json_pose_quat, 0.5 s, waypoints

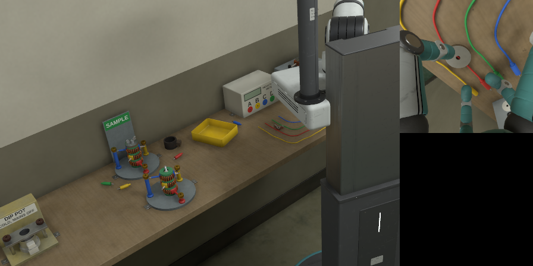R 609 -346 73, 0 1 -100, 95 30 0, 60, tips 0 -38 140, 112 -36 129, 22 31 140, -22 31 140, -113 -37 129. Base. Camera -1180 730 1078, 84 -16 -51, -27 -95 -14
{"arm": {"position": [0.609, -0.346, 0.073], "rotation": [0.003, -0.591, -0.807, -0.002], "gripper": 0.060, "thumb": [0.000, -0.038, 0.140], "index": [0.112, -0.036, 0.129], "middle": [0.022, 0.031, 0.140], "ring": [-0.022, 0.031, 0.140], "little": [-0.113, -0.037, 0.129]}, "base": [0.000, 0.000, 0.000]}

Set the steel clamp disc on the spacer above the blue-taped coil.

{"arm": {"position": [0.618, -0.368, 0.057], "rotation": [-0.001, -0.589, -0.808, -0.001], "gripper": 0.059, "thumb": [0.000, -0.038, 0.139], "index": [0.112, -0.036, 0.130], "middle": [0.022, 0.030, 0.139], "ring": [-0.022, 0.031, 0.141]}}
